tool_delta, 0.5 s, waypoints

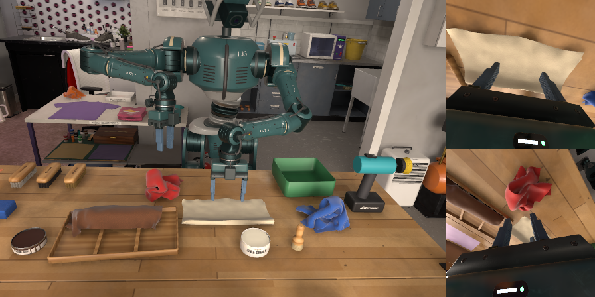R -168 432 917, 0 98 -18, 48 15 87, 39. L 46 555 821, 1 99 -13, 100 0 4, 84. Base. Camera 604, 2 43 90, 100 -6 0

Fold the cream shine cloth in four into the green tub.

L498496535499501493500 B500500500
